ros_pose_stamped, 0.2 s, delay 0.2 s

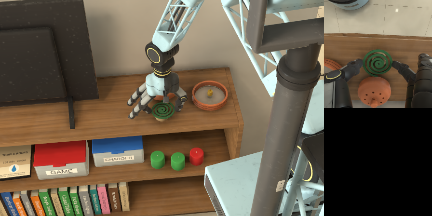R 672 192 44, 1 1 -100, 22 98 2, 79, tips 0 -54 176, 30 112 167, 0 49 178, -30 116 164. Base. Camera -493 528 1358, 65 -19 -73, -30 -95 -2
pose: {position: {x: 0.6720, y: 0.1917, z: 0.0444}, orientation: {x: 0.111, y: 0.994, z: 0.007, w: 0.004}}
gripper: {position: 0.0790}
thumb: {thumb_x: 0.0000, thumb_y: -0.0535, thumb_z: 0.1758}
index: {index_x: 0.0303, index_y: 0.1124, index_z: 0.1671}
middle: {middle_x: 0.0000, middle_y: 0.0488, middle_z: 0.1780}
ring: {ring_x: -0.0303, ring_y: 0.1155, ring_z: 0.1643}
base: {forward: 0.0000, left: 0.0000, turn_left: 0.000}

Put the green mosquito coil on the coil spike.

pose: {position: {x: 0.6850, y: 0.1067, z: 0.0698}, orientation: {x: 0.111, y: 0.994, z: 0.008, w: 0.003}}
gripper: {position: 0.0639}
thumb: {thumb_x: 0.0000, thumb_y: -0.0422, thumb_z: 0.1750}
index: {index_x: 0.0303, index_y: 0.1035, index_z: 0.1730}
middle: {middle_x: 0.0000, middle_y: 0.0327, middle_z: 0.1761}
ring: {ring_x: -0.0303, ring_y: 0.1028, ring_z: 0.1728}
